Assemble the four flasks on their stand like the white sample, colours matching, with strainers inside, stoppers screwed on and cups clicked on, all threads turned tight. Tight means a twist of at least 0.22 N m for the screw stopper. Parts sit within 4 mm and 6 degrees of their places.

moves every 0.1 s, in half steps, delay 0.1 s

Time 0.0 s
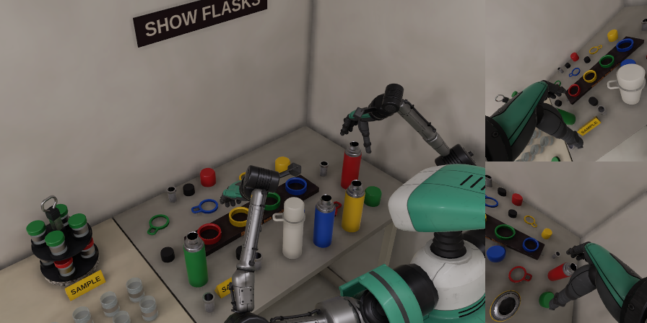C537 R582709556500600500452500588096t515488623i521606624m504606625r487607622l472604602e655720536 L495711477500600500548500412096t515512623i521394624m504394625r487393622l472396602e495714389

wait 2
Li501500500r500511501l500502501
Li502500500m501500500r500542494l502524507
Li502500500m502500500r502564467l506554496
Lr503551448l507561468
Ll504538454
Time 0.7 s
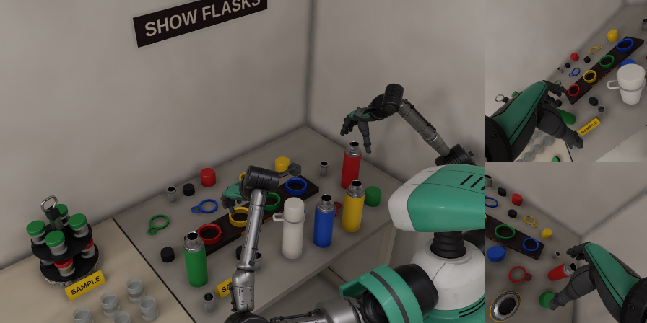C537 R582709556500600500452500588096t515488623i521606624m504606625r487607622l472604602e655720536 L495711477500600500548500412096t515512623i523395624m505394625r488437614l474423609e495714389

Ll502511463
Ll500500483
Lr500500495l501500494
Ll500500498
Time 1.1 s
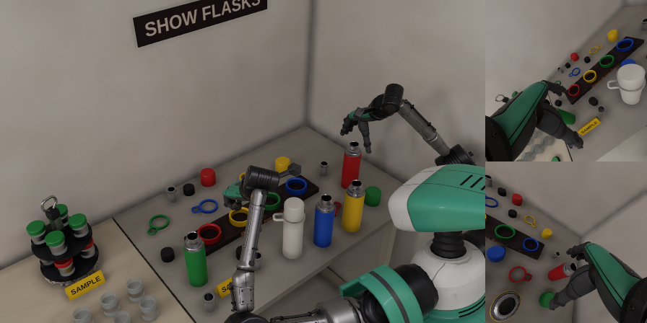C537 R582709556500600500452500588096t515488623i521606624m504606625r487607622l472604602e655720536 L495711477500600500548500412096t515512623i523394624m506394625r490460571l479461562e495714389

Ri501500500r500489501l500498501 Lr500500498
Ri502500500m501500500r500458494l502476507 Lr500500499
Ri502500500m502500500r502437467l506446496
Rm502500500r503449447l507439468
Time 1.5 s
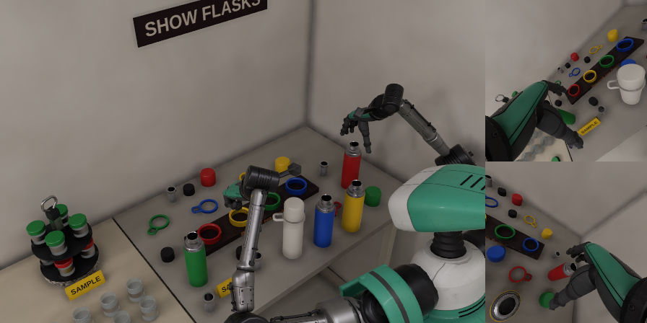C537 R582709556500600500452500588096t515488623i522605624m504606625r487578620l473590608e655720536 L495711477500600500548500412096t515512623i523394624m506394625r490460567l479461560e495714389

Rr502476456l505461455
Rr501496479l501489465
Rl500501483
Rr500500498 Li501502501
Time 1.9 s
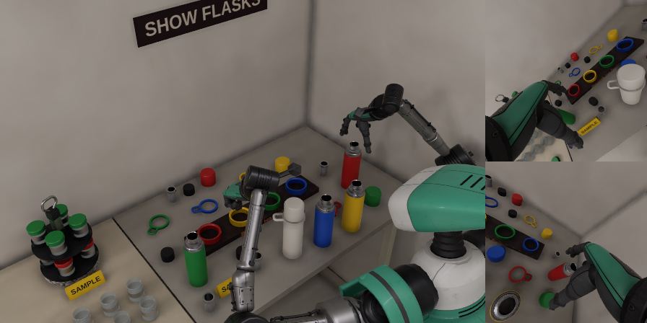C537 R582709556500600500452500588096t515488623i523606624m506606625r490539571l479538566e655720536 L495711477500600500548500412096t515512623i523394624m506394625r490460567l479461560e495714389

Rr500501496l501500497 L492500500t500494501i501509501m500506500
L479500501t500489501i500514501m500512500
Rr500500498 L463500500t500489501i500512500m500512500
Rr500500499 L448500500t500488500i500510500m500512500
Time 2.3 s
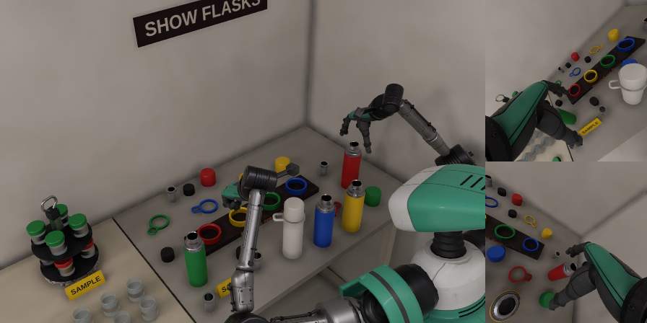C537 R582709556500600500452500588096t515488623i523606624m506606625r490540567l479539560e655720536 L493711477500600500548500412090t515506624i524404626m506400625r490460567l479461560e495714389

L431504502t500487500i500510500m500512500
L416510504t500489500i500505500m500510500
L408518504t500494500i500504500m500505500
L408526504t500497500
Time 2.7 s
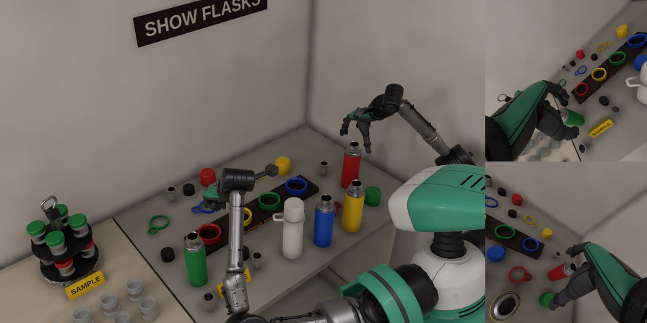C537 R582709556500600500452500588096t515488623i523606624m506606625r490540566l479539560e655720536 L477712477500600500548499412059t515490624i524416626m506416625r490460567l479461560e495716389

L415530501t500490499i500506499m500504499r500499498l500500498
L429532501502498501500t500498500i500501500m500502500r500500499l501500500
L448530502t500501500m500501500
L463526500r500500501l500500501
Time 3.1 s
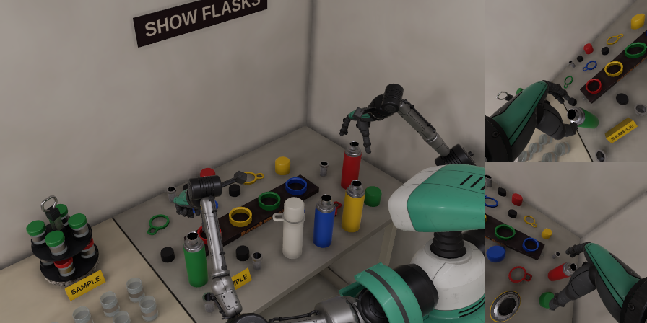C537 R582709556500600500452500588096t515488623i523606624m506606625r490540566l479539560e655720536 L461719478501600500548500412051t515485624i524419625m506419625r490460565l479461559e494717390

L477518500t500503500
hold
hold
hold
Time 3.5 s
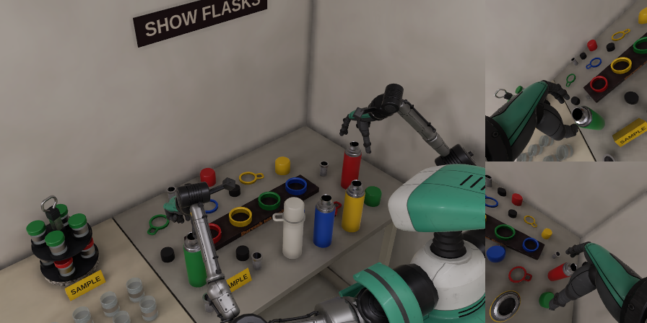C537 R582709556500600500452500588096t515488623i523606624m506606625r490540566l479539560e655720536 L456722478500600500548500413055t515488624i524418626m506418625r490460566l479461560e494718390

hold
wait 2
L502498499
hold
L500498500
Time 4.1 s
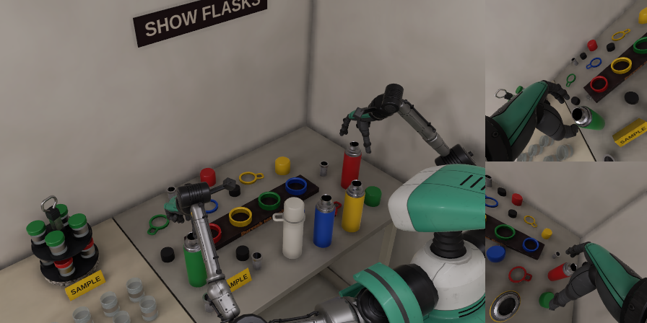C537 R582709556500600500452500588096t515488623i523606624m506606625r490540566l479539560e655720536 L457722478500600500548500413055t515489624i524418626m506418625r490460566l478461560e494718389

hold
hold
L502502501
L502510499t500499500i500501500
L501518498t500498500m500501500
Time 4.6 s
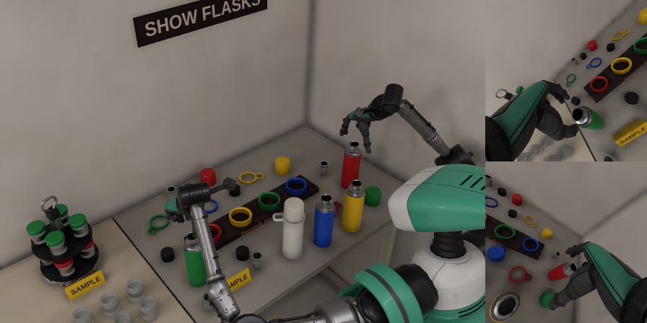C537 R582709556500600500452500588096t515488623i523606624m506606625r490540566l479539560e655720536 L457722478500600500548500413055t515489624i524418626m506418625r490460566l478461560e494718389

L501526498t500491500i500504500m500504500r500500499l500500499
L500532500498502499500t500497500i500503500m500502500r499500500l501500500
L500536500t500494500i500503500m500503500r500500499
L500534500500500500500t501488498i499507499m500507499r500500497l500499498
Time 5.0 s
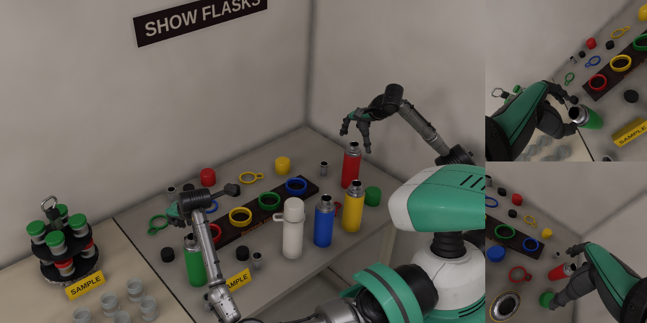C537 R582709556500600500452500588096t515488623i523606624m506606625r490540566l479539560e655720536 L457728478500600499548499412047t515483624i524421626m506421625r490460566l479461559e495719387

L500526500t500496500i500505500m501505500r500500501l500500501
L500518500t500498500i500505500m501504500r500500501l500500501
L500508500t499500501i501504500m500504501
L501504498i500505500m500504500
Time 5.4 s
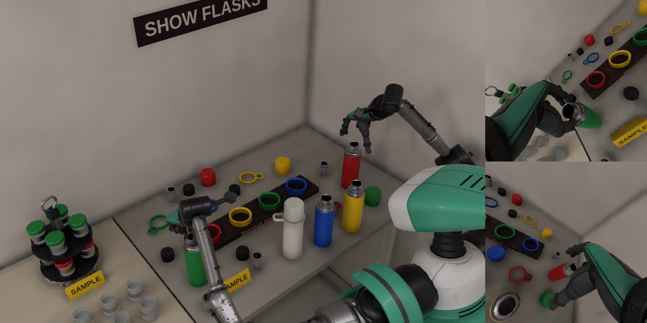C537 R582709556500600500452500588096t515488623i523606624m506606625r490540566l479539560e655720536 L457733478500600500548500412036t515477624i523427625m507426625r490460566l479461560e496720385

Lt500497500i500505500m500505500
Lt500496500i500502500m500505500
Lt500501500i500499500m500505500
Lt500501500m500505500
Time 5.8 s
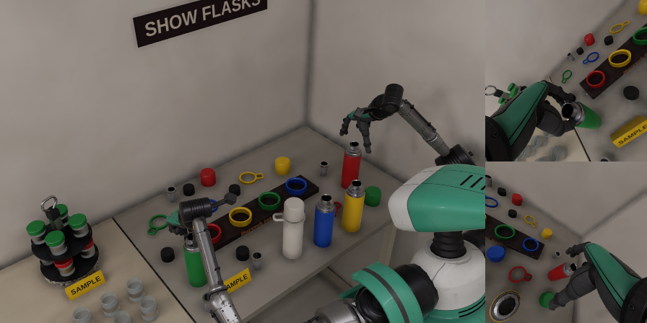C537 R582709556500600500452500588096t515488623i523606624m506606625r490540566l479539560e655720536 L457734478500600500548500412030t515476624i524431626m506432625r490460566l479461560e496721385

Lt501492499i499505499m500503499l500500499
Lt502480495i499511498m500506497r500500497l500500497
L501492502t502477494i499511498m499507497l501500497
L505482505t501480494i499510497r500500497
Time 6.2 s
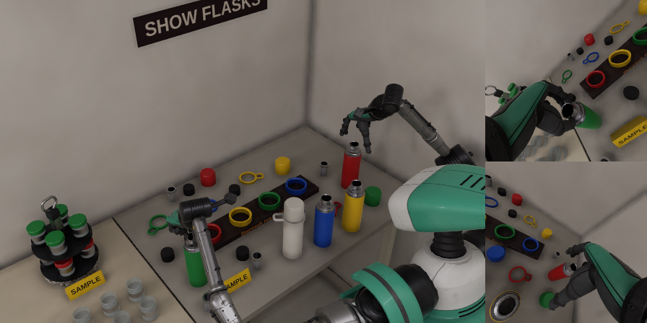C537 R582709556500600500452500588096t515488623i523606624m506606625r490540566l479539560e655720536 L457734478500600500548500412027t515475624i524431625m506434625r490460565l479461559e496721385

L511466513t501480494i498512497m499509497r500500497l501499497
L520456524t502478493i498514496m500511496
R502498499 L532452544t503476492m500512495r500500497e493476542
L545456562t503473491i498516496m500513495r500500497l500500498e492472552
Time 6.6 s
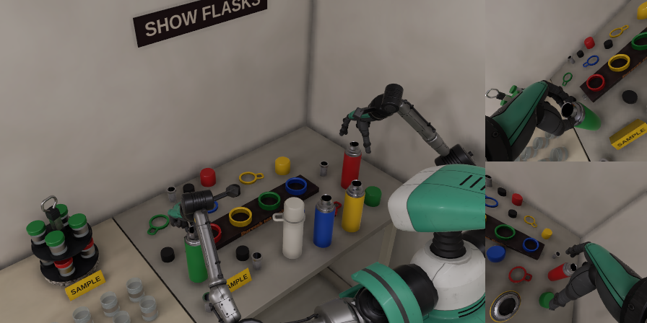C537 R582709556500600500452500588096t515488623i523606624m506606625r490540566l479539560e655720536 L459727482500600500548500412026t515474624i524432625m506434625r490460561l479460555e494718391

L556460575t503472490i498516495l500500498e491468562
L560464583r500499497l500500498e494468569
L561464587l500499498
L564472586
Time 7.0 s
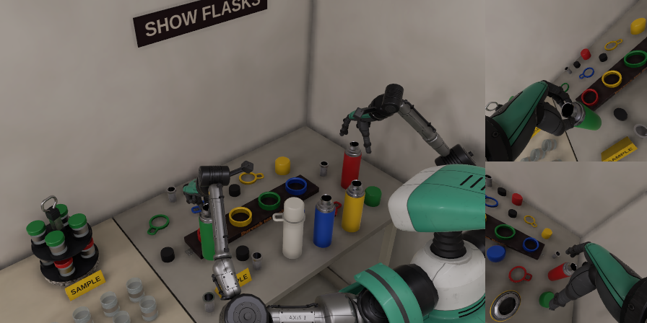C537 R582709556500600500452500588096t515488623i523606624m506606625r490540566l479539560e655720536 L469720495500600500548500412025t515474624i525432625m506434625r490460558l479460553e493713401

L566480586
L565484588r499499499l500499499
L564488590e517470575
L566490591
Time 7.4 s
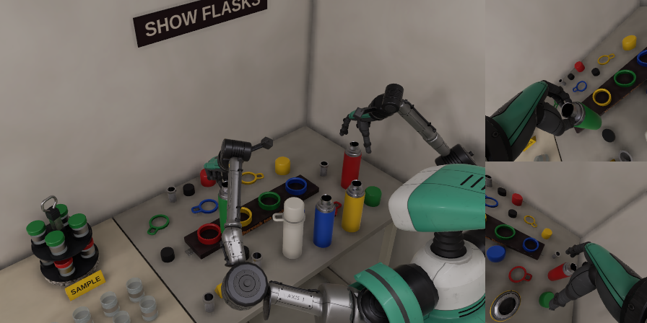C537 R582709556500600500452500588096t515488623i523606624m506606625r490540566l479539560e655720536 L484716516500600499548499412025t515473624i525432625m506434625r490459556l478458551e495705421

L567490589r500498499
L565494588
L565498588
L565502588
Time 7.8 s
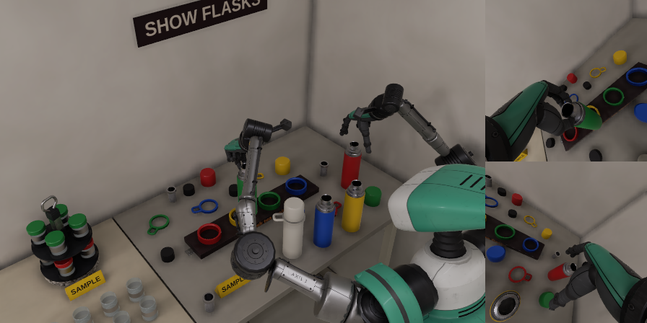C537 R582709556500600500452500588096t515488623i523606624m506606625r490540566l479539560e655720536 L498715535500600499548499412025t515473624i525432625m506434625r490457555l478458551e502701438

L560504583e547482571
L553508572
L542510557
L531516539
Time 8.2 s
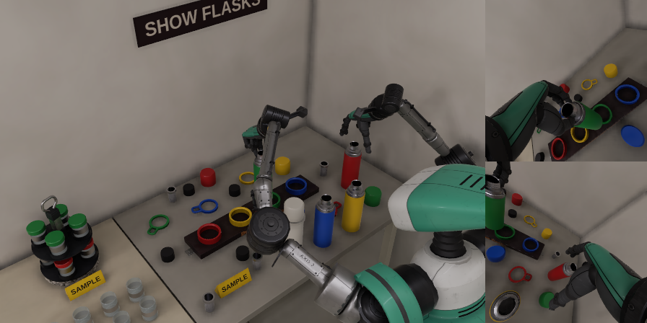C537 R582709556500600500452500588096t515488623i523606624m506606625r490540566l479539560e655720536 L510716551500600499548499412025t515473624i525432625m506434625r490457555l478458551e511699452

L516512523
hold
hold
hold
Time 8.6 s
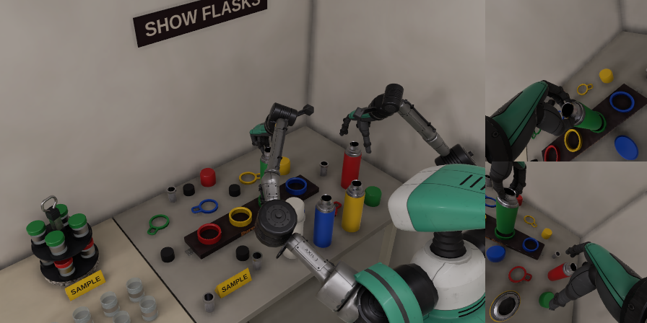C537 R582709556500600500452500588096t515488623i523606624m506606625r490540566l479539560e655720536 L513719556500600500548500412025t515473624i525432625m506434625r490457555l478458551e513699455

hold
hold
L501502498
L501506496502500499500
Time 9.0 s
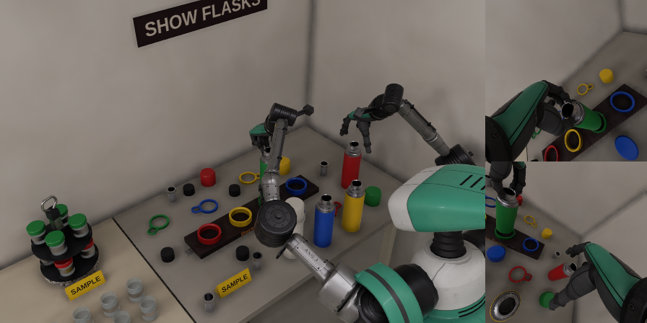C537 R582709556500600500452500588096t515488623i523606624m506606625r490540566l479539560e655720536 L513719556500600500548500412025t515473624i525432625m506434625r490457555l478458551e513699454

L501514496
L499520496502500499500
L499526498t504472490i496516495
L500530500
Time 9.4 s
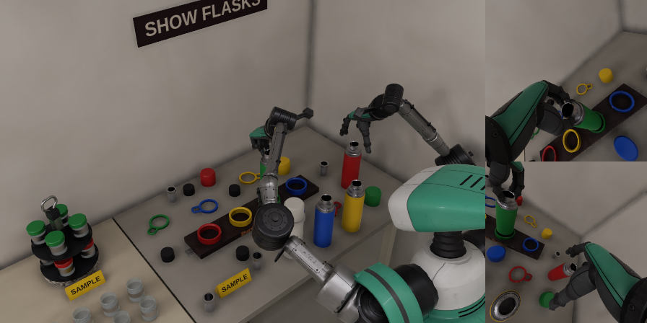C537 R582709556500600500452500588096t515488623i523606624m506606625r490540566l479539560e655720536 L513722555501600501548501412025t515473624i525432625m506434625r490457555l478458551e511701453

L502528501
L501522498
L501512498
L501506498
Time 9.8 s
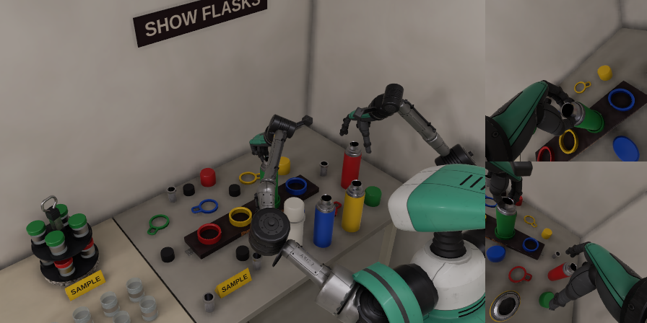C537 R582709556500600500452500588096t515488623i523606624m506606625r490540566l479539560e655720536 L513728555501600501548501412026t516474624i523432625m506435625r490457555l478458551e509704452

hold
hold
hold
Lt502479494i499513497m500509497
R498500501 L500500500500502500500t500493498i500504499m500503499
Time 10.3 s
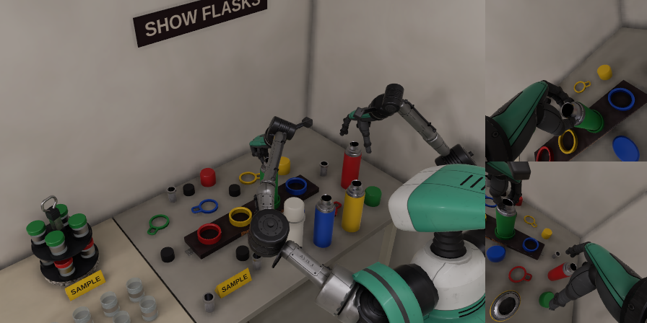C537 R582709556500600500452500588096t515488623i523606624m506606625r490540566l479539560e655720536 L513729555501600502548501412026t516474624i523432625m506435625r490457555l478458551e508704452

R490498506 Lt500501500i500499500m500499500
R480498511e494484498 Lt500501500i499499500m500499500
R466498518e493474496 Lt500501500i499498500m500498500
R458498524e485468494 Li500499500m500499500
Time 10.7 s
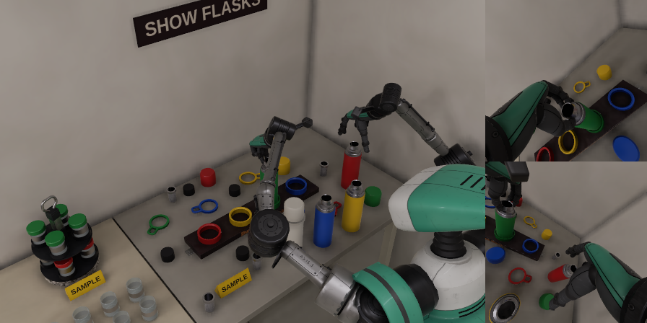C537 R580709557500600500452500588096t515488623i523606624m506606625r490540566l479539560e654718535 L513729555501600502547501412029t516476624i523430626m505433625r490457555l478458551e508705452

R451502526e481470493 L500488500t500503500i500496500m500496500
R451508528e481474493 L501476498500498500500t500510500i500491500m500490500r500502504l500502504
R460508524 L502460501t500514500i500487500m500485500l500501503
R471506517 L502452501m501488500r500502507l501502506
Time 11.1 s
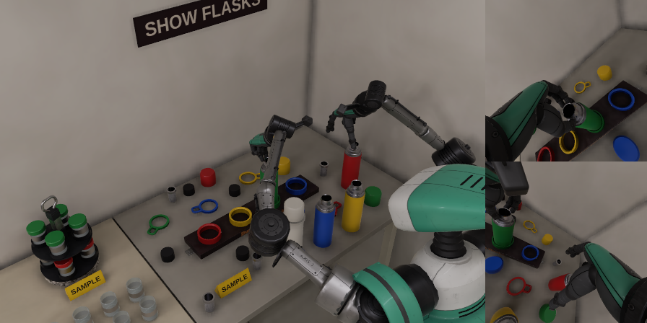C537 R570710563500600500452500588096t515488623i523606624m506606625r490540566l479539560e650712534 L513727555501600501548501412038t515480624i523425626m505429625r490457556l478459551e509704452

R485504508 L501456498t500506500i501495500r500500504l501501503e516472509
R495500503 L501464498498500499500r500500502l500500502
L500478500m500499500r500500502l500500502
hold
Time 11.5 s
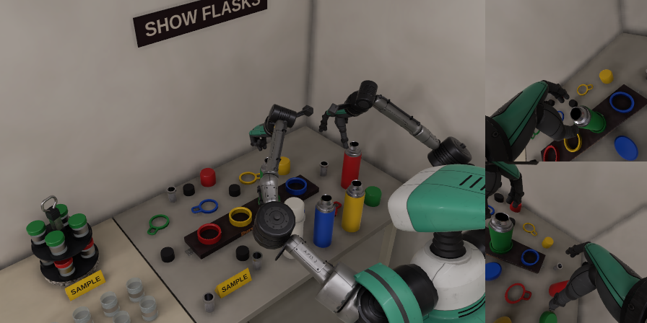C537 R566711565500600500452500588096t515488623i523606624m506606625r490540566l479539560e647711533 L513717555501600501548500412059t515491625i524416626m506417625r490459562l478460556e513699454

Lr500500502
Lt500499500r500500502l500500502
hold
hold
Lr500501501
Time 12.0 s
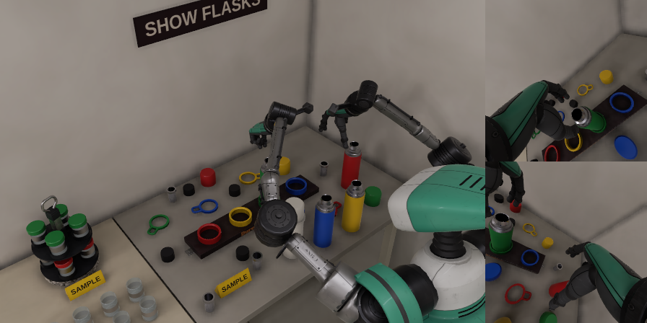C537 R566710565500600500452500588096t515488623i523606624m506606625r490540566l479539560e647711533 L513717555501600501548500412059t515490625i524416626m506416625r490460566l478461560e513699454

R501498498
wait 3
R501496498 L501496498
R502486499e499494498 L501486498e499500504
R503474497e494488492 L501472496502500501500e505498505
R501462496502500501500e493476488 L503462497e509486505
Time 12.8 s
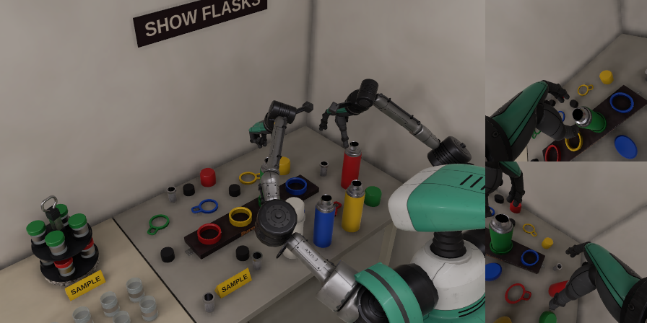C537 R567708565500600500452500588096t515488623i523606624m506606625r490540566l479539560e647711533 L513715555501600501548500412059t515490625i524416626m506416625r490460566l478460560e513699454

R502456494e492470485 L503454497e515478506
R503452497e492466483 L501452498e519474507
R501452498e493460481 L501452498e521470506
R500454500e497458482 L500454500e520462501
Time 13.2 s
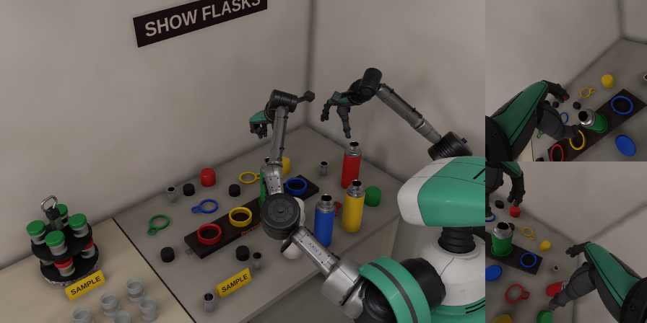C537 R567697564500600501452499588096t515488623i523606624m506606625r490540566l479539560e644702529 L513704555501600501548501412059t515490625i524416626m506416625r490460566l478460560e517693456

R500460500e498462485 L500460500e518464501
R500466500e497468487 L500466500e515468500
R499468502e499470487 L500468500e513470499
R500468500e499468487 L500466500e515468500
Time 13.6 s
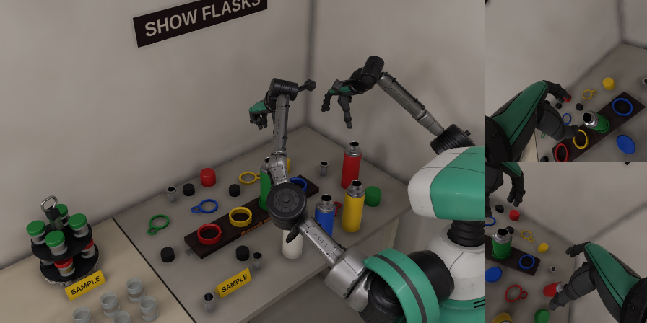C537 R567690564500600501452499588096t515488623i523606624m506606625r490540566l479539560e644696527 L513697555501600501548501412059t515490625i524416626m506416625r490460566l478460560e520687456

R500462500e500462485 L502460501e516462500
R501458498e498460485 L502458501e518460501
R501460498e500460485 L500462500e516462500
R500460500e497460487 L500460500e516460500
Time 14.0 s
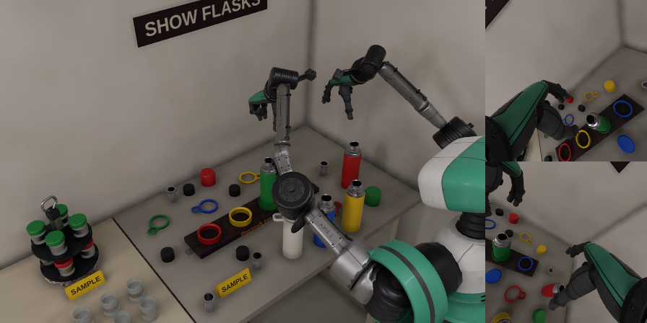C537 R567681564500600501452499588096t515488623i523606624m506606625r490540566l479539560e643686523 L513688555501600501548501412059t515490625i524416626m506416625r490460566l478460560e525677456

R499464502e499464487 L498464499e515462500
R498464501e497464487 L500462500e516460502
R498456499e497458487 L499458502e518456503
R500456500e497456487 L500456500e520456501
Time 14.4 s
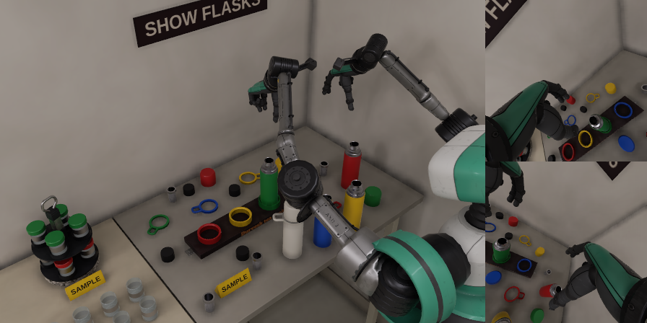C537 R567674565500600501452499588096t515488623i523606624m506606625r490540566l479539560e642680521 L513681555501600501548501412059t515490625i524416626m506416625r490460566l478460560e527671456

R500460500e497462489 L502460501e518460501
R500464500e497466489 L500466500e516464502
R499466502e498466491 L499466502e516462502
R499464502e498464491 L498464501e516460502
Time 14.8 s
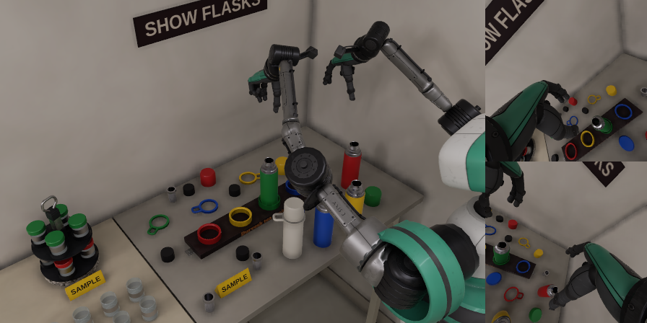C537 R567666565500600501452499588096t515488623i523606624m506606625r490540566l479539560e641671519 L513673555501600501548500412059t515490625i524416626m506416625r490460566l478460560e531662457

R500462500e494462490 L500462500e518460503
R501464498e496468493 L502466501e515464504
R500466500e496468493 L500466500500500500500e516462502
R499468502e496470493 L499468502e514462502
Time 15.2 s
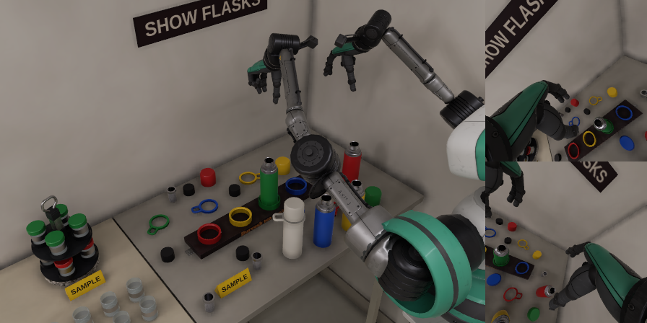C537 R567659565500600501452499588096t515488623i523606624m506606625r490540566l479539560e640664517 L513666555501600501548500412059t515490625i524416626m506416625r490460566l478460560e535654457

R499470502e496470493 L500468500e510464503
R500474500e496472493 L500474500e506470502
R500482500e495484495 L500484500e503482503
Re493496494 Le503494503
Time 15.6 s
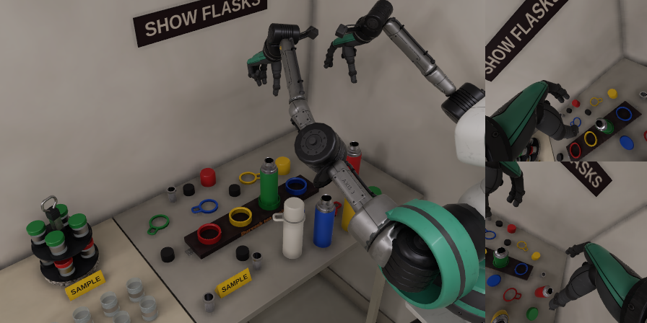C537 R567653565500600501452499588096t515488623i523606624m506606625r490540566l479539560e640657515 L513660555501600501548500412059t515490625i524416626m506416625r490460566l478460560e537647457

hold
R500502500498500499500
Re498496499 L500494500500500500500e501496502
hold
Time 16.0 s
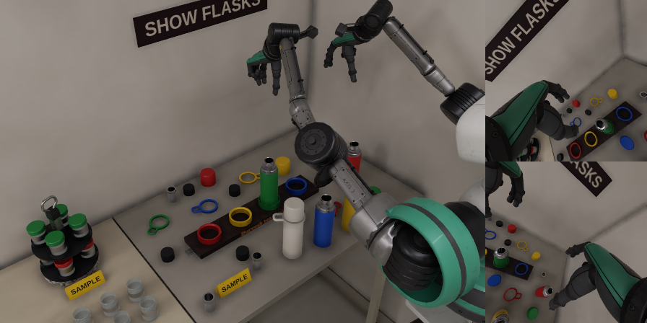C537 R566653565500600500452500588096t515488623i523606624m506606625r490540566l479539560e639657515 L513660555501600501548500412059t515490625i524416626m506416625r490460566l478460560e538647458

R501496498
L501500498 B502503497
B507510489
B515518480
